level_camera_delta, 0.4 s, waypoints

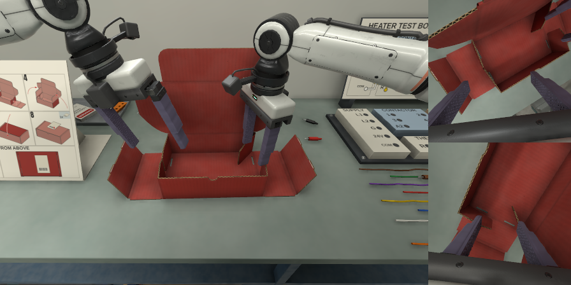R 103 349 363, 0 100 1, -35 -1 94, 71. L -126 287 323, 29 96 4, 92 -27 -29, 124. Base. Head 0 42. Camera 435, 0 67 74, 100 0 0

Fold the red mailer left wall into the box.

R499507500499499500499 L437499544499463494500 B500500500
